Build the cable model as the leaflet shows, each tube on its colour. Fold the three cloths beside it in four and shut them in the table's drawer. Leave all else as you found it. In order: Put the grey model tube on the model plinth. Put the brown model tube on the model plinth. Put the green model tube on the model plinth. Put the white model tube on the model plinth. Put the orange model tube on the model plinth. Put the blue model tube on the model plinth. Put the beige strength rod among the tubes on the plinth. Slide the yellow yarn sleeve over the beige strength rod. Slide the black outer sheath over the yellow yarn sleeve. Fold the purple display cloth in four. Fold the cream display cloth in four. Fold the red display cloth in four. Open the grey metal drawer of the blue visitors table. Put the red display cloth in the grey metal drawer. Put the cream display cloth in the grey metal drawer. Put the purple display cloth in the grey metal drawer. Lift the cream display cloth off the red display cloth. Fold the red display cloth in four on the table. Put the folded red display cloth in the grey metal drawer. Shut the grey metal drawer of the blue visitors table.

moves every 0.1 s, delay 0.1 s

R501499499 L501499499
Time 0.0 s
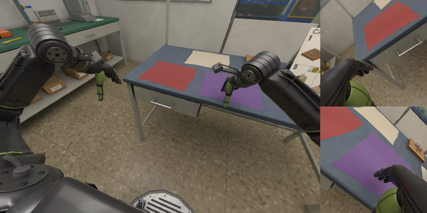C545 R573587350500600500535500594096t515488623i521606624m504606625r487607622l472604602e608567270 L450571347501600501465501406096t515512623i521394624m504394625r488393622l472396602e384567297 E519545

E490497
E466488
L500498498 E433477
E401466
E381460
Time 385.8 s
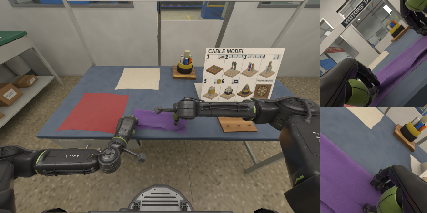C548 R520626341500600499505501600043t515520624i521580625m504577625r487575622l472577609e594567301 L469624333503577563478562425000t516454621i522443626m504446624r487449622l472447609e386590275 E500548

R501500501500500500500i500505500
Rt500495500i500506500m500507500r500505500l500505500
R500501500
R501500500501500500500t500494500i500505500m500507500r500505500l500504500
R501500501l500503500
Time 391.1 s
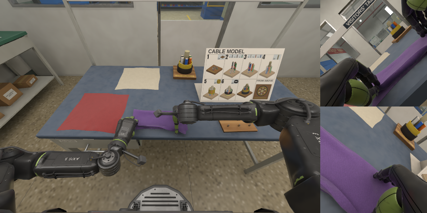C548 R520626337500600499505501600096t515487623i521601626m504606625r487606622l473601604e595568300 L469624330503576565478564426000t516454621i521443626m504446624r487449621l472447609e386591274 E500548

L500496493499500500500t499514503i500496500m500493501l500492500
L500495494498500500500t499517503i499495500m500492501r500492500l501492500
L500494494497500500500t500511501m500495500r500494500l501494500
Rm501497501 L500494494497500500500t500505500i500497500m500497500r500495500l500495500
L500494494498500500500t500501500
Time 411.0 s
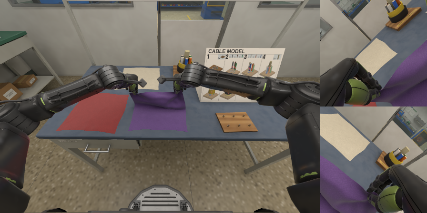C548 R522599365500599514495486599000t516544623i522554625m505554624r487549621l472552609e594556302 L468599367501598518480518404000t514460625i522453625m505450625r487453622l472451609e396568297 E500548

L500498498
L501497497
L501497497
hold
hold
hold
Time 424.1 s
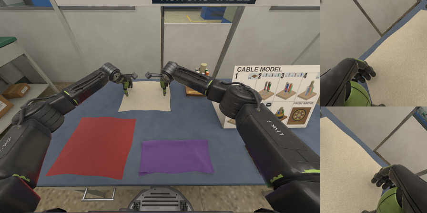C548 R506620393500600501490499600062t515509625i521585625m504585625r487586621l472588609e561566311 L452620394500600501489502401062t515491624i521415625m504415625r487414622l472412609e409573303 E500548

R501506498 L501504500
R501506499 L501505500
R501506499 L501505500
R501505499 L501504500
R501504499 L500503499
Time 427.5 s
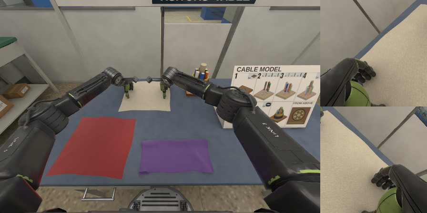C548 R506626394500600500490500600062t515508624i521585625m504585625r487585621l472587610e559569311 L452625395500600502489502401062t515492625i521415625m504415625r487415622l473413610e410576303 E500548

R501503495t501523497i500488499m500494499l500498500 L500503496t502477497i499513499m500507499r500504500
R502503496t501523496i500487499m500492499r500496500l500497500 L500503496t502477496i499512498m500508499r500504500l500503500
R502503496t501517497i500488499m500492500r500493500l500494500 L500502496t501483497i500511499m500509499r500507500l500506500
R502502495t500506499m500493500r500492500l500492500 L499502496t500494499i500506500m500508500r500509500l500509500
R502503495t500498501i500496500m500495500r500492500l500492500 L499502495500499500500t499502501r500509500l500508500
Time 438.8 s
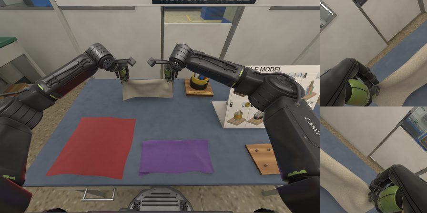C548 R513592378499600510490490599000t516548621i521559625m505558624r487555622l473557609e581555308 L457591380500599511489511401000t517454622i520440626m504443624r487446622l473445609e399565299 E500548

R517497481501500500500 L517496481501500500500
R517497482501500500500 L517497481501500500500
R518497483501500500500 L519498482501501500500
R519498484 L519498484501501500500
R520499485501500500500e520498489 L521498486501500500500
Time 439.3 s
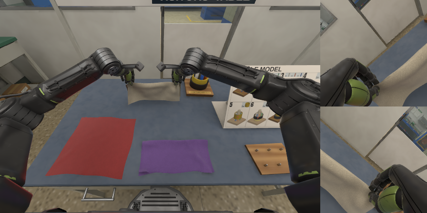C548 R522591369499599512490488599000t516548621i521559625m505558624r487555622l473557609e593556303 L466590371501599513489513402000t517454622i520440626m504443624r487446622l473445609e400566300 E500548

R521499487 L522499487501500500500
R522499488501500500500 L522499488501500500500
R522500489 L522499489501500500500
R520500490 L520499490501500500500
R517500491501500500500 L517500491501500500500e510498506
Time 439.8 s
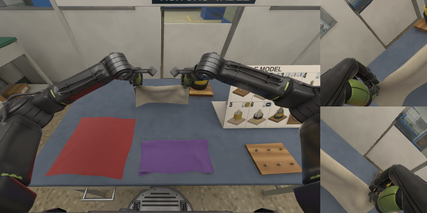C548 R533591363499599514490486599000t516548621i521559625m505558624r487555622l473557609e603556295 L477590365501599515489515402000t517454622i520440626m504443624r487446622l473445609e405567303 E500548

R514499492 L514500492
R511499493 L511499494501500500500
R508499495 L508499495
R505499497 L506499496
R503498498
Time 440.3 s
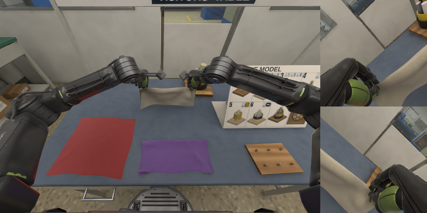C548 R538592361499599515490485598000t516548621i521559625m505558624r487555622l473557609e608556291 L483591362501599516489516402000t517454622i520440626m504443624r487446622l473445609e409567305 E500548

hold
hold
R499499499
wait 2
R499499499
R498499499 L499499499
hold
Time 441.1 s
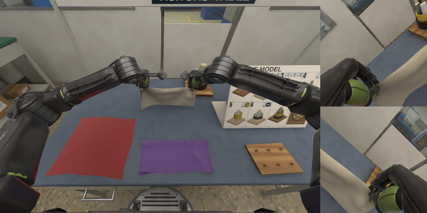C548 R539591360499599515490485598000t516548621i521559625m505558624r487555622l473557609e608556291 L483591362501599516489516402000t517454622i520440626m504443624r487446622l473445609e409567305 E500548

L499499499
hold
hold
R500499499501500500500
hold
hold
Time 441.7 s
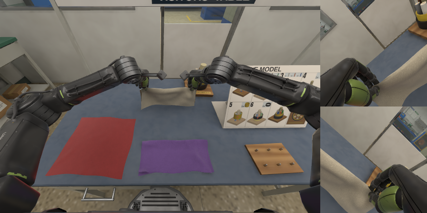C548 R539592361499599515490485598000t516548621i521559625m505558624r487555622l473557609e608556291 L483591362501599516489516402000t517454622i520440626m504443624r487446622l473445609e409567305 E500548

hold
hold
hold
hold
hold
hold
hold
hold
R499499499
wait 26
R500500502 L500500502
R500501505 L500501505
R500502509 L500502509
R500503512 L499503512
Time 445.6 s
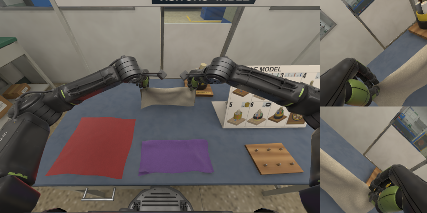C548 R539592362499599515490485598000t516548621i521559625m505558624r487555622l473557609e608557291 L483591364501599516489516402000t517454622i520440626m504443624r487446622l473445609e409567305 E500548

R501505516 L500505515501500500500
R501507515 L501507515
R500510505502500500500 L500510505
R500512492 L500512492502500499500
R500510483503500500500e507505493 L500511482503500499500
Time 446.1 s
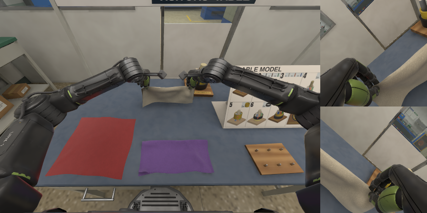C548 R539598367499599516490484598000t516548621i521559625m505558624r487555622l473557609e606560292 L484597368501598518489518402000t517454622i520440626m504443624r487446622l473445609e411570305 E500548

R500507479503500500500e510502491 L500508479504500500500
R500506477503500500500 L499506478504500500500
R500505477503500500500 L499505477503500500500e491504494
R499505478503500500500 L500504477503500500500
R499505478504500500500 L500505478503500500500
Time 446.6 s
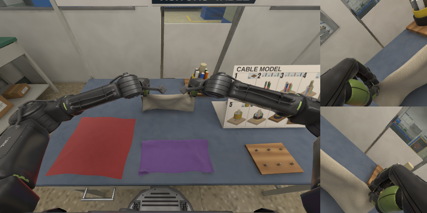C548 R539601357499598522490478597000t516548621i521559625m505558624r487555622l473557609e610561288 L483600359501597524489524403000t517454622i520440626m504443624r487446622l473445609e407573303 E500548

R500507478504500500500 L500507478503500500500
R500508478503500500500m500497499 L500508479503500500500
R500510480503500500500 L500510480503500500500
R499512481503500500500 L499513481503500501500
R499514482502500499500r500499500 L500514482503501501500
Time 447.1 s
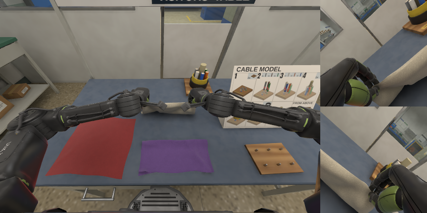C548 R539606346499596529490471595000t516548621i521559625m504557624r487555622l473557609e615566282 L483606348501595530489530405000t517454622i520440626m504443624r487446622l473445609e404579299 E500548

R499514483502500499500 L500514483503500500500
R499514483503500500500 L500513482503500500500e497508495
R500514482503500500500 L500513482502500500500
R500514481503500500500e503508493 L500514482502500500500
R500513482503500500500e502507494 L499514482503500500500
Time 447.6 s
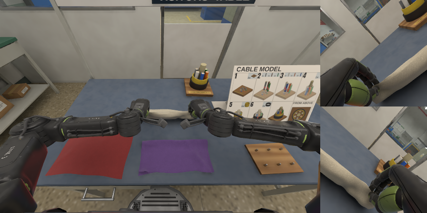C548 R539614337500594534490466594000t516548621i521559625m504557624r487554622l473557609e616571279 L483613339501594535489535407000t517454622i520440626m504443624r487446622l473445609e403584296 E500548

R500513483503500500500 L499514483503500500500
R499514483502500500500 L500513483503500500500
R499513482502500500500 L500513482503500500500
R499511481503500500500 L500511481
R500508481 L499509482501500500500
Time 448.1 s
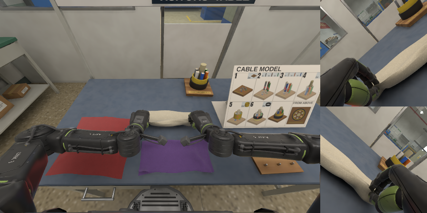C548 R539621328500592539490461592000t516548621i521559625m504557624r487554622l473557609e617577275 L483620330501592540489540409000t517454622i520440626m504443624r487446622l473445609e402590292 E500548

R500506483 L500506483
R500503486 L500503486e501503498
R500502488 L500502488e501502499
R500502491 L500501491e501502499
R499501494 L500501493e501503499
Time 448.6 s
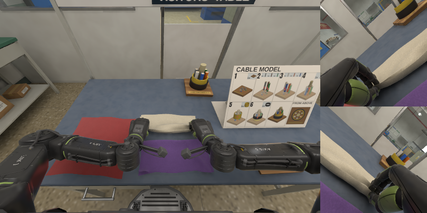C548 R539624322500592539490461592000t516548621i521559625m504557624r487554622l473557609e617579272 L483623323501592540489540409000t517454622i520440626m504443624r487446622l473445609e403593290 E500548

R499500496 L499500496e500501500
hold
R500499499
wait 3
R500499500499500500500 Lt500487495
Rt501510496i499489497 L500499499499500500500t500488495i500512496
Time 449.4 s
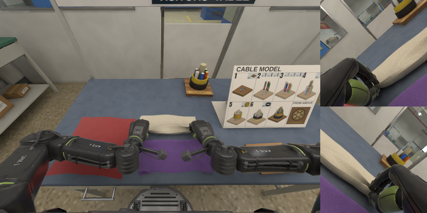C548 R539624321500592539490461592000t516548621i521559625m504557624r487554622l473557609e618579272 L483623322501592540489540409000t517454622i520440626m504443624r487446622l473445609e403593290 E500548

R500498499498500500500t501507497i499491497m500498499 L500498499498500500500t500493497i500510496m500502499r500499500l500499500
R499498499497500500500t501506497 L500497499497500500500t499505501i500504499m500499501r500495500l499494501
R499497499496500500500t500502499i499494498m500499500r500502500l500501500 L500497499496500500500t498512502i500499499m500497501r500493500l500493500
R499497499496500500500t500492502i500500499m500503501r500506500l500505500 L499497499495500500500t498516503i500496500m500494501r500491500l499491500
R500496499495500500500t499485503i500503500m500505501r500508500l500506500 L499496499495500500500t499514502i500494500l500494500
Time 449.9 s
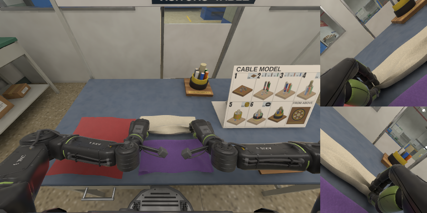C548 R539624320500594534490466594000t516546621i521559625m504557624r487555622l473558609e618578273 L483623322501594535489535407005t516461623i521441625m504441625r487441622l472439609e403592291 E500548

R500496499494500499500t500483503i500506501m500507501r500508500l500508500 L499495499494500500500i500495500m500495500r500495500l500494500
R499495499494500499500t500487502r500506500l500506500 L499494499493500500500t500504500i500496500m500496500r500496500
R499494499494500500500t500492501i500506500m500506500r500506500l500506500 L499493500493500500500t500504500i500495500m500495500r500495500l500495500
R499493500494500500500i500504500l500504500e501489506 L499492501494500500500l500496500
R499492500494500500500t500496500i500505500m500505500r500505500l500505500 L499490501494500500500t500505500i500495500m500495500r500495500l500495500
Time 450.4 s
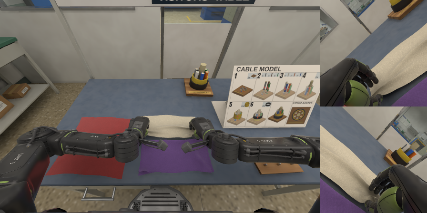C548 R539622320500597523490477597023t515528624i521565625m504566625r487566622l473568609e618574275 L483620322501597524489523403025t515473625i521433625m504433625r487432622l472431609e403590293 E500548

R499491501494500500500t500496500l500504500 L498488502493500500500t500504500i500496500m500496500r500496500l500496500
R499489502494500500500t500495500i500505500m500505500r500505500l500505500 L498487503493500500500t500505500i500495500m500496500r500495500l500495500
R499488503494500500500t500496500l500504500 L497487504493500500500t500505500i500496500m500496500r500496500l500495500
R499488504494500500500t500495500i500505500m500505500r500505500l500505500 L497487504494500500500t500505500i500495500m500495500r500496500l500495500
R498488504494500500500t500496500i500504500m500504500r500504500l500504500 L495487504495500500500t500504500r500496500l500496500
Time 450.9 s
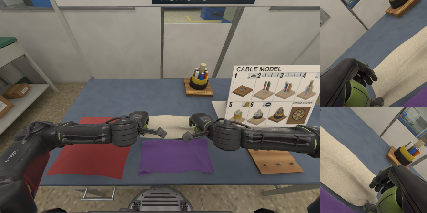C548 R538617321500599512490488599035t515522624i521572625m504572625r487573622l473574610e617569278 L482614323501599511489511401039t515480625i521426625m504427625r487426622l472424609e403585295 E500548

R498487504494500500500t500495500i500505500m500505500r500505500l500505500 L493488504496500500500t500504500i500496500m500496500r500496500l500496500
R497487505496500500500i500503500m500503500r500503500 L490488506e491487500
R496487507498500500500t500496500i500503500m500503500r500503500l500503500 L487489506499500500500t500503500i500497500m500497500r500497500l500497500
R495487508 L486489506
R495486509499500500500t500497500i500503500m500503500r500503500l500503500 L486489506499500500500t500503500i500497500m500497500r500497500l500498500
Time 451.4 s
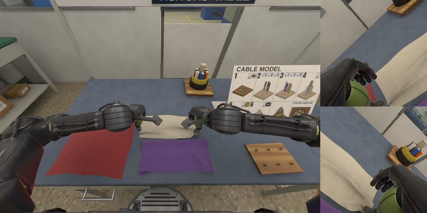C548 R537611324499600504490496599047t515516624i521578625m504578625r487578622l472580610e615565282 L477609326500600506489506401049t515485625i521421625m504421625r487421622l472418609e398580295 E500548

R495487510 L487489506i500498500m500498500
R495487510t500497500i500503500m500503500r500503500l500503500 L487489506499500500500t500503500i500498500m500498500r500497500l501498500
R496487510500501500500 L486489506
R495487509t500497500i500503500m500503500r500503500l500503500 L486490505499501500500t501503500i500497500m500497500r500498500l500497500
R495488509499500499500 L486490505i500498500m500498500l500498500
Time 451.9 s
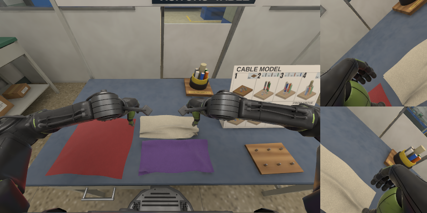C548 R535605329499600503490497599053t515513624i521581625m504581625r487582622l472584610e613563285 L471604329500600504488504401054t514488625i521419625m504419625r487417622l473416609e394576292 E500548

R495487509t500497500i500503500m500503500r500503500l500502500 L487489506499500500500t500502500i500497500m500497500r500498500l500498500
R496488509500501500500 L489490505
R497490507t500498500i500502500m500502500l500501500e494491506 L490491504t500502500r500498500l500499500
R497492505e495492505 L491493503
R498493504500500500500t500499500i500501500r500501500l500501500e498496503 L493494503i500499500m500499500l500499500
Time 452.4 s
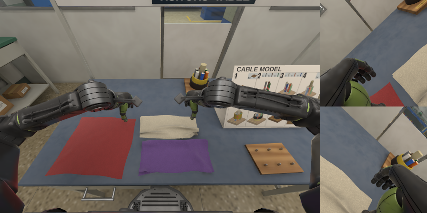C548 R533599334500600502491498600061t515509624i521585625m504585625r487585622l472587610e609559290 L464598332500600503488503401061t515491625i521415625m504415625r487415622l472413609e388572288 E500548

R498494504 L495495502499500500500
R499496503 L497496501
R499498501 L498498500
R500498499
hold
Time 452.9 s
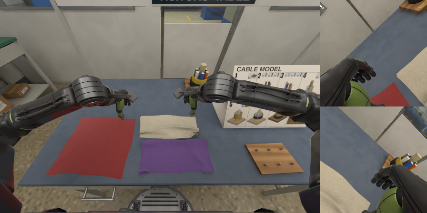C548 R532597336500600502491498600062t515509624i521585625m504585625r487586622l472588610e608558291 L462597334500600502488502401062t515492625i521415625m504415625r487414622l472412609e387571288 E500548

hold
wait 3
L501499499
hold
hold
hold
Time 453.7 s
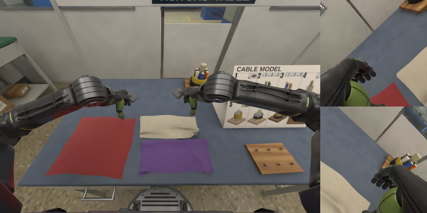C548 R532597336500600502491498600062t515509624i521585625m504585625r487586622l472588610e608558291 L462597334500600502488502401062t515492625i521415625m504415625r487414622l472412609e387571288 E500548

B498501500
B493506500
B486512500
R498498497500500500500 B479519500
B472524499
B465530499
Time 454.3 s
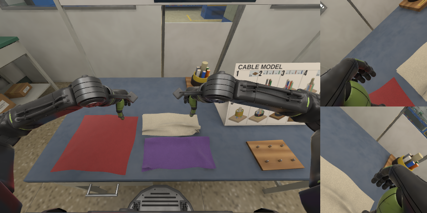C548 R532597335499600502491498600062t515509624i521585625m504585625r487586622l472588610e606558288 L462597333500600502488502401062t515492625i521415625m504415625r487414622l472412609e385571285 E500548

B459535499
B455538499
B451541499
R499499499 B449544500
B448545500
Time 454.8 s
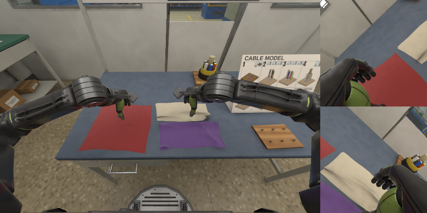C548 R532597336500600502491498600062t515509624i521585625m504585625r487586622l472588610e606558288 L462597333500600502488502401062t515492625i521415625m504415625r487414622l472412609e385571285 E500548

B447546499
B448545499
B450543499
B452540499
B457537499
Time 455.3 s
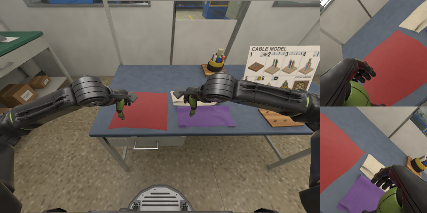C548 R532597336500600502491498600062t515509624i521585625m504585625r487586622l472588610e607558289 L462597334500600502488502401062t515492625i521415625m504415625r487414622l472412609e386571286 E500548

B462533499
B467528499
B473523500
B480517500
B488511500
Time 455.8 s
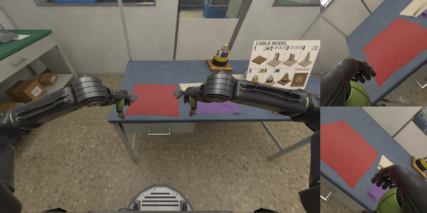C548 R532597336500600502491498600062t515509624i521585625m504585625r487586622l472588610e609558291 L462597334500600502488502401062t515492625i521415625m504415625r487414622l472412609e387571288 E500548

B495504500
hold
hold
hold
hold
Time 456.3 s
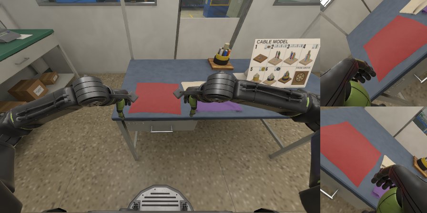C548 R532597336500600502491498600062t515509624i521585625m504585625r487586622l472588610e608558290 L462597334500600502488502401062t515492625i521415625m504415625r487414622l472412609e387571288 E500548

hold
R499500503 L500500503
R499502509 L502502509
R497504514 L503504515
R496505517500501500500 L503504520
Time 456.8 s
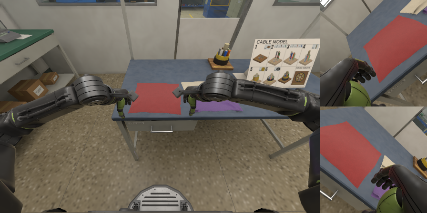C548 R531598339500600502491498600062t515509624i521585625m504585625r487586622l472588610e607559292 L463598336500600502488502401062t515492625i521415625m504415625r487414622l472412609e389572289 E500548

R495506522 L503505525
R494506526500501500500 L503506529
R493507528 L504507530
R493507528501501500500 L504507530
R494507528501502500500 L504507531
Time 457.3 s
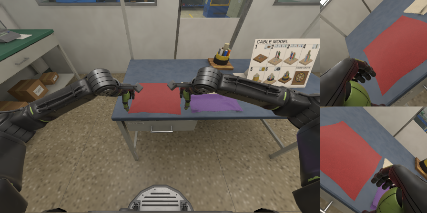C548 R528602352500600501493499600062t515509624i521585625m504585625r487586622l472588610e600561297 L465602351500600501488501401062t515492625i521415625m504415625r487414622l472412609e395574294 E500548

R494507528e485501510 L504507531
R493507528500501500500 L504506531
R493506528 L504506530
R494507527501501500500 L504507530e515498511
R494507527501502500500 L504507530
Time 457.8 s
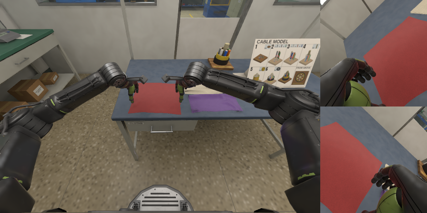C548 R525606368500600500495500600062t515509624i521585625m504585625r487586622l472588610e591563303 L467606368500600501488501401062t515492625i521415625m504415625r487414622l472412609e403574300 E500548

R494509527 L503507530
R494511526 L503509529
R496514522 L502512526
R498516517 L501515521
R499517513 L500517516
